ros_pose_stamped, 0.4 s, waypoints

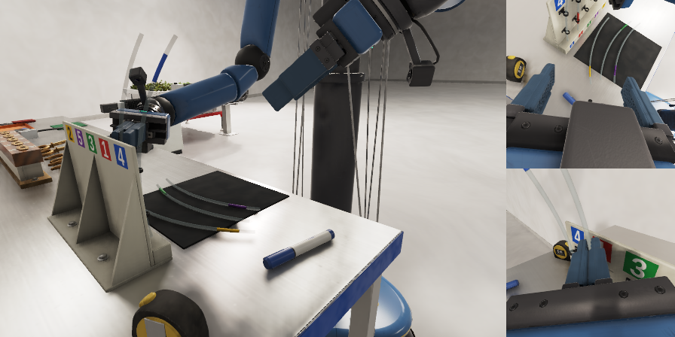R 613 -411 1024, 98 18 -2, 18 -97 16, 5. L 628 -159 1094, -16 -75 -64, -98 21 0, 94. Base. Camera 1044 -149 1133, -93 -13 -33, -13 99 -3
right_pose: {position: {x: 0.6134, y: -0.4108, z: 1.0236}, orientation: {x: -0.703, y: -0.121, z: -0.701, w: 0.009}}
right_gripper: {position: 0.0047}
left_pose: {position: {x: 0.6281, y: -0.1592, z: 1.0937}, orientation: {x: 0.569, y: -0.705, z: 0.264, w: 0.329}}
left_gripper: {position: 0.0940}
base: {forward: 0.0000, left: 0.0000, turn_left: 0.000}

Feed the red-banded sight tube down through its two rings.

right_pose: {position: {x: 0.6137, y: -0.4109, z: 1.0232}, orientation: {x: -0.703, y: -0.121, z: -0.701, w: 0.009}}
right_gripper: {position: 0.0147}
left_pose: {position: {x: 0.6282, y: -0.1593, z: 1.0937}, orientation: {x: 0.569, y: -0.706, z: 0.264, w: 0.329}}
base: {forward: 0.0000, left: 0.0001, turn_left: 0.000}
